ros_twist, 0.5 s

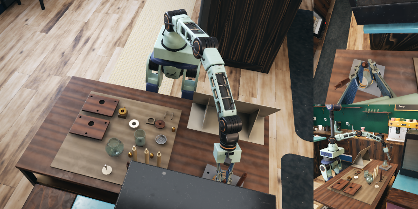R 750 368 967, 42 13 -90, 29 -96 0, 18. Base. Camera 1267 191 2060, -61 -14 -78, -24 97 1

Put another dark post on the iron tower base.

twist: {linear: {x: 0.000, y: 0.008, z: -0.020}, angular: {x: 0.00, y: 0.00, z: 0.00}}
gripper: {position: 0.000}
cmd_vel: {linear: {x: 0.000, y: 0.000}, angular: {z: 0.000}}
